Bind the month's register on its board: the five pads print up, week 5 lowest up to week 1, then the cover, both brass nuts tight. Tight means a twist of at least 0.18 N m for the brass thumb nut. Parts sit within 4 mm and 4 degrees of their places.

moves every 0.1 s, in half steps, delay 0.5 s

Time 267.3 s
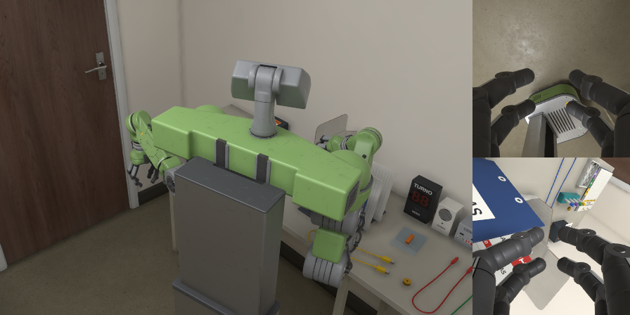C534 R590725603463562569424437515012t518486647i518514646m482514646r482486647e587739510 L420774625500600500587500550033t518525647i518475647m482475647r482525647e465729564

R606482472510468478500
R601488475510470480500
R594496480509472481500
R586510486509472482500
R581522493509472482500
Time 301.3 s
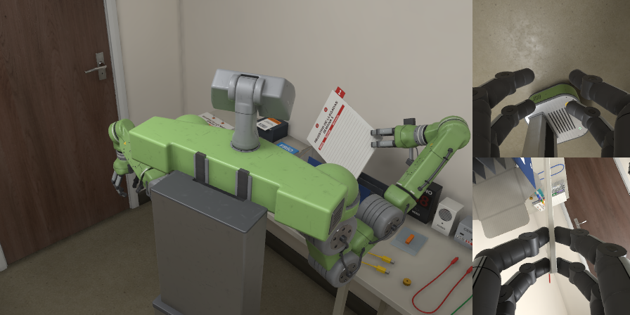C534 R612691570443547568418465455000t518494645i518508646m482508646r482493646e597711492 L409774609500600500586500550033t518525647i518475647m482475647r482525647e453729548

R398512550500520533500
R399512549500522533500
R399512549500522533500
R399512549500522533500t500523487i500463475m500464474r500535476
R398512550500522533500
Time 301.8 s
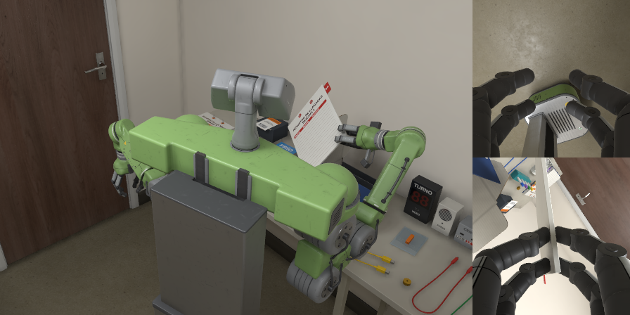C534 R589693579444535575423445469000t518494645i518508646m482508646r482494646e584723490 L409774609500600500586500550033t518525647i518475647m482475647r482525647e453729548

R399514549502522532500
R401516548501522530500t500522487i500461473m500463473
R408524543504522531500
R413532541504522531500
R421548535506522532500
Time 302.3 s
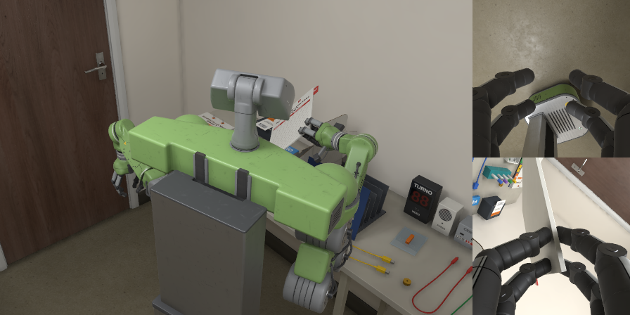C534 R563696593451523584437424484000t518495645i518509647m482509646r482494645e569733487 L409774609500600500586500550033t518525647i518475647m482475647r482525647e453729548

R430558530510522531500
R440574523512524530500
R449584517514524529500
R456594514515522528500t500521488i500461472m500462472r500534477
R460594510514520526500
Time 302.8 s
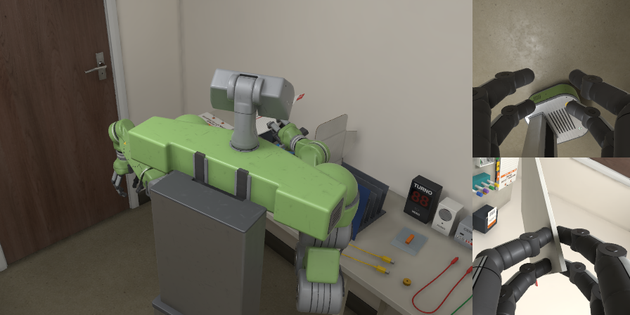C534 R537703607465511593460408496000t518495645i518509647m482509646r482494645e557740484 L409774609500600500586500550033t518525647i518475647m482475647r482525647e453729548

R462592509514520525500
R467586509514520525500
R469582510515520524500
R469582510514520525500
R473576508513518523500
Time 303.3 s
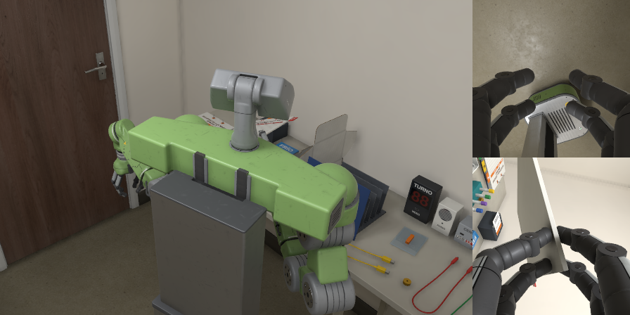C534 R525721613483498598482402495000t518495645i518509647m482509646r482494645e554747480 L409774609500600500586500550033t518525647i518475647m482475647r482525647e453729548

R478564506511516519500e474522525 Le498498501
R484546503509512514500
R489528501507506510500
R495512498505504506500
hold
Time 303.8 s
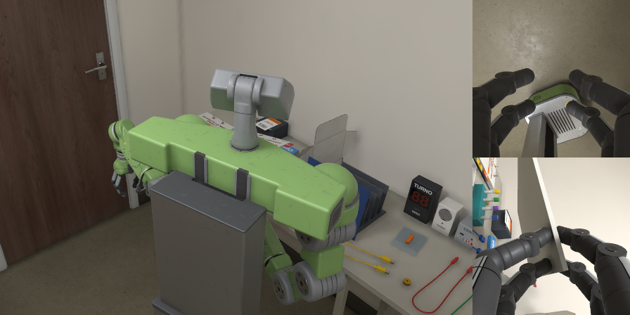C534 R516746617503486599504401486000t518495645i518509647m482509646r482494645e546764486 L409774609500600500586500550033t518525647i518475647m482475647r482525647e453729548

R501500497502500499500
Rt500520489i500460471m500462471r500533478
R501498497504500498500
hold
hold
